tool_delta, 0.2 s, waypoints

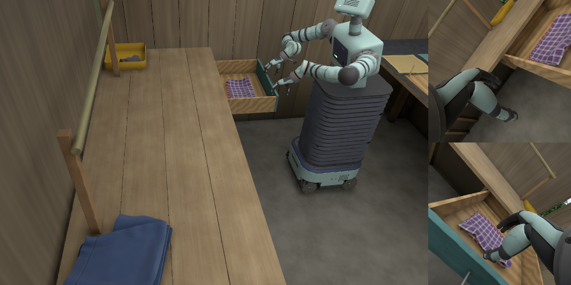R 400 1051 1897, -18 98 -4, -96 -18 -20, 54, tips 13 5 105, 18 71 105, 3 72 106. L 410 1016 1611, -6 100 0, 100 6 -5, 66, tips 13 0 105, 17 -79 106, 3 -79 105. Base. Camera 1893, 2 66 75, 100 -4 0

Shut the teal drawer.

R508488504497500499492t500504500i500495500m500495500 L500500500500500500501t500501501i501499500m499500500 B500500500
